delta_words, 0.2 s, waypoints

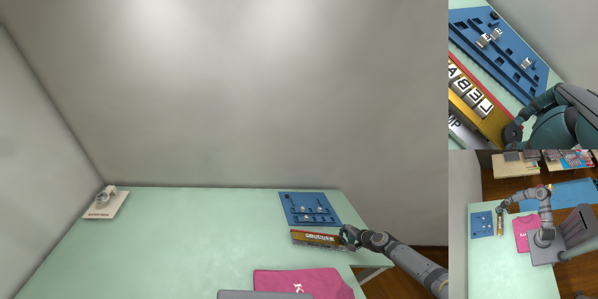R 525 732 341, 0 100 0, 15 0 99, 12, tips 9 20 105, 17 52 106, 6 38 58. Base. Camera 1576, 0 58 81, 100 0 0

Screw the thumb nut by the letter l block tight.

R right 0 close 12t506507498i497495498m500500500 B500500500
